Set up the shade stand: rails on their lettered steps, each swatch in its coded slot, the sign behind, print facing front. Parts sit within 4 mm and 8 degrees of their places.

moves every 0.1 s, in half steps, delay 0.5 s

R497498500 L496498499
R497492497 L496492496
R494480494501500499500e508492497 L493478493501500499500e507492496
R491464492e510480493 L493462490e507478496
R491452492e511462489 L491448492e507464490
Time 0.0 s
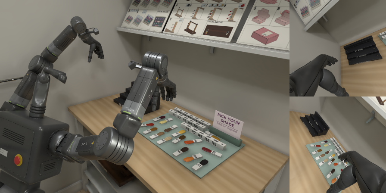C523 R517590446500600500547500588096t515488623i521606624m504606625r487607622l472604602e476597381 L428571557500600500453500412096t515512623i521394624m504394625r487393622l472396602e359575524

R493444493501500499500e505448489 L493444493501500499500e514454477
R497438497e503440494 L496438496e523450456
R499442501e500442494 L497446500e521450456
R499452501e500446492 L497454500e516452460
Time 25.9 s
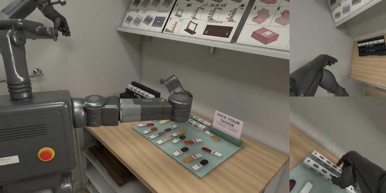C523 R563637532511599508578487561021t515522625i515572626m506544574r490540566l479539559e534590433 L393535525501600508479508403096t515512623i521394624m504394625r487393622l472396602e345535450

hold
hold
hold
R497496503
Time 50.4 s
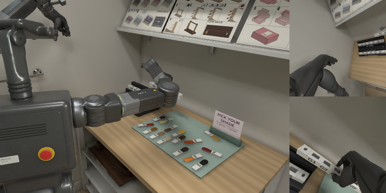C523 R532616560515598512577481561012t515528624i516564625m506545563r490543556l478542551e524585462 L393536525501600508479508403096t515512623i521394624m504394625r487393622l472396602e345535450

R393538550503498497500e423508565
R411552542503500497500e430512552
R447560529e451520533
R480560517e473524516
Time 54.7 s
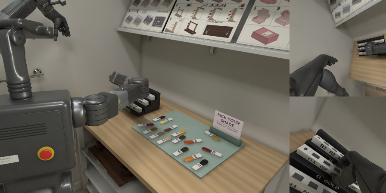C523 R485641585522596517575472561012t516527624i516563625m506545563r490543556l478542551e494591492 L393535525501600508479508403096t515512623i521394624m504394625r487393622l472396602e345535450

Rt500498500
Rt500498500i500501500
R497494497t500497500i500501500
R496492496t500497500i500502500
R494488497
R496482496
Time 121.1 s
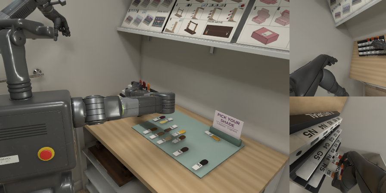C523 R502625578577514562437501578010t518529606i518564608m506545563r490542556l478542551e523597462 L393536525501600508479508403096t515512623i521394624m504394625r487393622l472396602e345535450

R512510528
R516508510
hold
hold
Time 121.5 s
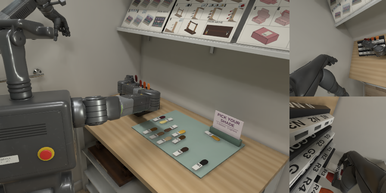C523 R489622598577514562437501578010t518529606i518564608m506545563r490542556l478542551e507602481 L393536525501600508479508403096t515512623i521394624m504394625r487393622l472396602e345535450

hold
hold
hold
R501498496
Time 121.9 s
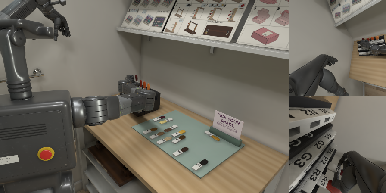C523 R490623604577514563437501577010t518529606i518564608m506545563r490542556l478542551e502604485 L394535525501600508479508403096t515512623i521394624m504394625r487393622l472396602e345535450

hold
hold
hold
R499496496
R494498494
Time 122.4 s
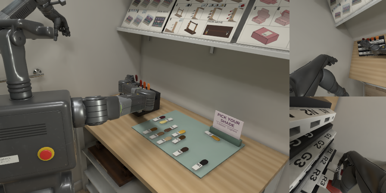C523 R490623604577514563437501577010t518529606i518564608m506545563r490542556l478542551e502604485 L393535525501600508479508403096t515512623i521394624m504394625r487393622l472396602e345535450

R493498493501502499500
R491502494
R496504496503502500500
R497506497501502501500
R500504497500504500500
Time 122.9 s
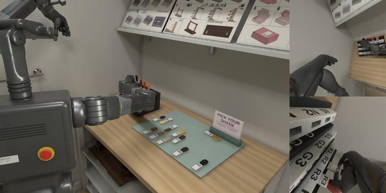C523 R490624604577514563437501577010t518529606i518564608m506545563r490542556l478542551e502604485 L393535525501600508479508403096t515512623i521394624m504394625r487393622l472396602e345535450

R499506499499506501500
R499506499497506503500
R499506499497506506500
R501506499497508506500
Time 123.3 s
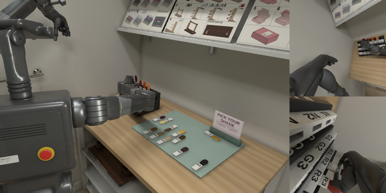C523 R489624603577513562438500578010t518529606i518564608m506545563r490542556l478542551e501605485 L393535525501600508479508403096t515512623i521394624m504394625r487393622l472396602e345535450

R501508499497508506500
R500508500496508504500
R499508499496506504500
R499506499497502503500t499505498r500501500
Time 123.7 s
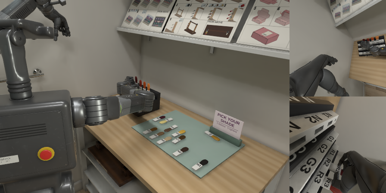C523 R489627603579514559440500580010t518529606i518564608m506545563r490542556l478542551e500606486 L393535525501600508479508403096t515512623i521394624m504394625r487393622l472396602e345535450

R500504497t500502499i501497499
R500500497499500501500t500499500i500501500r500499500
R499496496r500499500
Rt500498500i499502500
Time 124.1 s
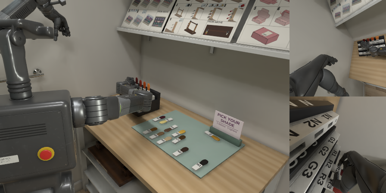C523 R490629603582519555444500583010t518529606i518564608m506545563r490542556l478542551e498606487 L393535525501600508479508403096t515512623i521394624m504394625r487393622l472396602e345535450

R496496496t500497500i500503500
Rt499496500i499504500m500499503r500499502l500499502
R494496494m500499507r500499504l500499503
R493496493m500498507l501497504
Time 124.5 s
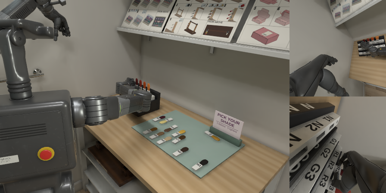C523 R490630603582521554445500584010t518529607i518564608m506545563r490543556l478542551e497607487 L393535525501600508479508403096t515512623i521394624m504394625r487393622l472396602e345535450

R493496493m500500506r500499506l501499505
Rm500500505l500500503
Rt500501500r500500504l500500503
Rr500500502
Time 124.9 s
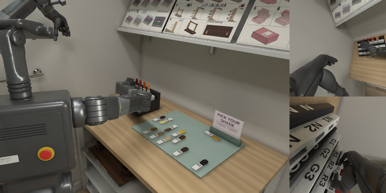C523 R490630603582521553445500584015t518526606i518567608m506544563r490542557l478541551e497607487 L393535525501600508479508403096t515512623i521394624m504394625r487393622l472396602e345535450

Rr500500502l500500502
R494494492t501504500i501495500l500500502
R480490478500502503500t501505500
R470488457496510507500i501495500
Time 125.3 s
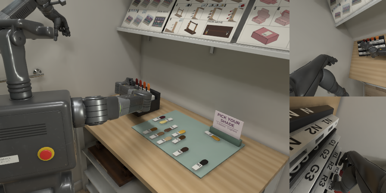C523 R489630602582521553445500584017t517524606i517569608m506543572r490540563l479540557e497607487 L393535525501600508479508403096t515512623i521394624m504394625r487393622l472396602e345535450

R465492430492522517500i500496500e510492496
R475496408486534528500t500501500
R493500398484544537500t500502500
R513502398484550543500t499499499i500498499
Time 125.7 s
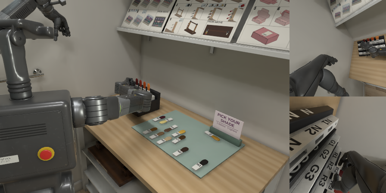C523 R488630602582521553445500584013t517527607i517566608m506543574r490540566l478539559e498607487 L393535525501600508479508403096t515512623i521394624m504394625r487393622l472396602e345535450

R527504403486552545500t500502498i501496498m500500499r500500498l500500498
R537504410489554548500t500501500i500500499m500500501r499500500l501500500
R543504416494554547500t500502500i500499500m500501500r500500499l500500499
R547504420498554548500t500500501i500502501m500501501r500500501l500500501e538486470
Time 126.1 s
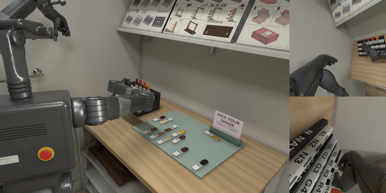C523 R483630587585536538460499591007t518530607i518562608m506543574r490540566l478539560e500606486 L393535525501600508479508403096t515512623i521394624m504394625r487393622l472396602e345535450

R550504420503552548500i500501501
R554506421506552548500
R557510421511552547500
R561514423515552545500
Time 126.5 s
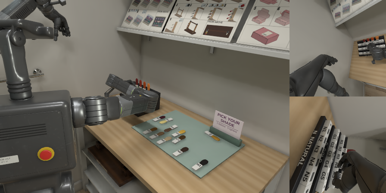C523 R489632568577564505493500600005t518532606i518560607m506543574r490540566l479539559e504605482 L393535525501600508479508403096t515512623i521394624m504394625r487393622l472396602e345535450

R567518423519554544500
R571526430522550541500
R580536441525548538500
R581548454523546534500
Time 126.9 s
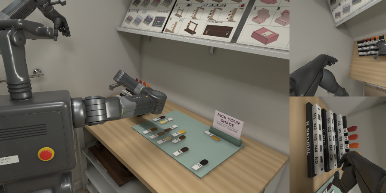C523 R498635552550585485527501596006t518532606i518561608m506544574r490540566l478539560e513602475 L393535525501600508479508403096t515512623i521394624m504394625r487393622l472396602e345535450

R573552468522538527500
R553550479519528518500
R530542490511516511500
R508528494
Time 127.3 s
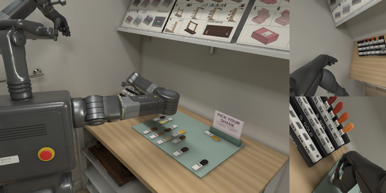C523 R510641538518597485558502581006t518532606i518561608m506544574r490540566l478539560e526595458 L394535525501600508479508403096t515512623i521394624m504394625r487393622l472396602e345536450

R499512499501502501500
hold
hold
hold
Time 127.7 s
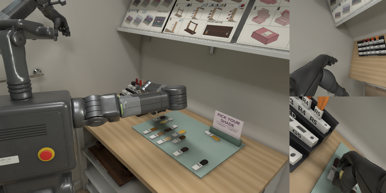C523 R523651532498600497576503565006t518532606i518561608m506544574r490540566l478539560e531583445 L393535525501600508479508403096t515512623i521394624m504394625r487393622l472396602e345536450

hold
hold
hold
R497496500
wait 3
R500500497
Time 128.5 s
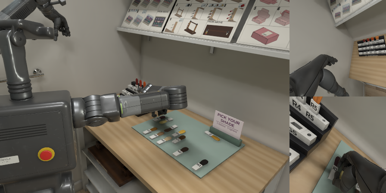C523 R523654532497600498577504564006t518532606i518561608m506544574r490540566l478539560e531583445 L393535525501600508479508403096t515512623i521394624m504394625r487393622l472396602e345536450

R500504497499500499500
R500508497
R500510497
R500510497
R499510499
R499508499
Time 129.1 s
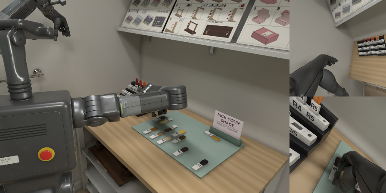C523 R523654533497600498577504564006t518532606i518561608m506544574r490540566l478539560e531583445 L393535525501600508479508403096t515512623i521394624m504394625r487393622l472396602e345536450

R499508499
R499506499
R499506499
R500504497
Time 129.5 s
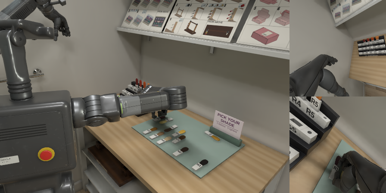C523 R524657532498600497577504564006t518532606i518561608m506544574r490540566l478539560e531584446 L393535525501600508479508403096t515512623i521394624m504394625r487393622l472396602e345536450

R500506497
R499496499
Ri499501501
hold
